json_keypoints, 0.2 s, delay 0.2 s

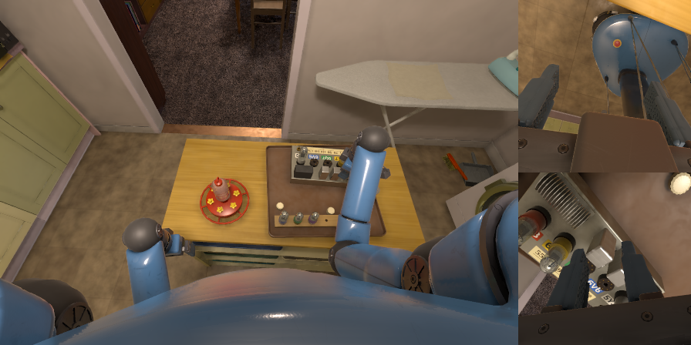R 466 -356 156, 15 -6 -99, -75 65 -15, 37. L 248 241 117, 0 0 -100, 0 -100 0, 94. Base. Camera 97 -7 836, 50 -5 -86, -10 -100 0
{"right": {"points": [447.5, -349.7, 274.8, 486.9, -374.6, 160.6, 444.5, -338.1, 152.1]}, "left": {"points": [248.1, 240.6, 236.8, 247.9, 183.8, 116.7, 247.9, 297.8, 116.9]}, "base": [0.0, 0.0, 0.000]}

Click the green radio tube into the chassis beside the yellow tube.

{"right": {"points": [402.5, -294.7, 272.1, 423.5, -330.4, 155.5, 423.3, -269.8, 152.7]}, "left": {"points": [248.1, 240.7, 236.7, 247.9, 183.8, 116.7, 248.0, 297.8, 116.8]}, "base": [0.1, 0.0, 0.000]}
